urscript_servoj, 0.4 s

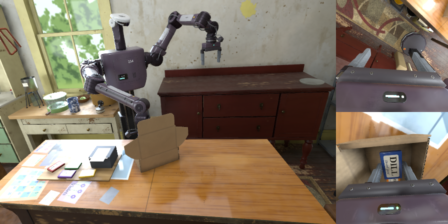R joints 88 4 -115 57 -68 11 54, 566 -62 55, -1 0 -100, -100 -3 1, 51. L joints 3 143 -9 92 -83 54 90, 367 488 454, 0 0 -100, 0 -100 0, 110. Torso joints 865. Base. Camera 1502 -284 743, -84 33 -42, 40 92 -7
servoj([1.5272, 0.0759, -2.0097, 1.0001, -1.1851, 0.1870, 0.9429]) # right
rq_move(137) # right
servoj([0.0443, 2.5006, -0.1522, 1.6010, -1.4506, 0.9343, 1.5632]) # left
rq_move(0) # left
set_torso([0.865])
set_base([0.000, 0.000, 0.0000])

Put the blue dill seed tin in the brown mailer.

servoj([1.4534, 0.0496, -2.0351, 0.9233, -1.1290, 0.1702, 0.9123]) # right
rq_move(161) # right
servoj([0.0472, 2.5004, -0.1528, 1.6033, -1.4514, 0.9339, 1.5637]) # left
set_base([0.000, 0.000, -0.0001])
